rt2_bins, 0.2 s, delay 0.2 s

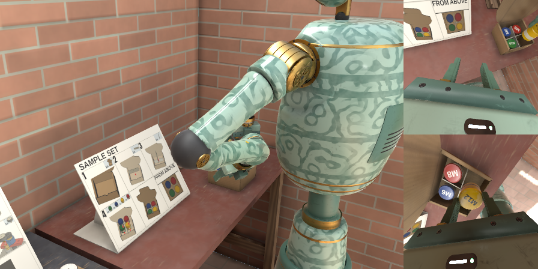R 419 -93 134, 2 -1 -100, -56 -83 0, 53. L 263 196 182, 67 -15 -72, -23 -97 0, 47. Base. Camera -507 1050 784, 67 -65 -37, -69 -72 1

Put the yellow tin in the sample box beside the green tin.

0 128 128 128 128 128 128 157 128 128 128 128 128 128 146 128 128 128
